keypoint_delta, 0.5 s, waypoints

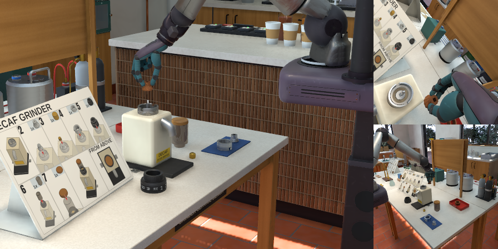R -121 423 1795, 1 100 1, -100 1 2, 15, tips 15 31 124, 24 60 126, 6 61 125, -10 42 57, -21 41 52. Base. Camera 675, 0 30 95, 100 -1 0

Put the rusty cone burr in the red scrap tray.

R490570640484500493516500507t502512496i499492498m500495498r501500500l500501499 B499500500
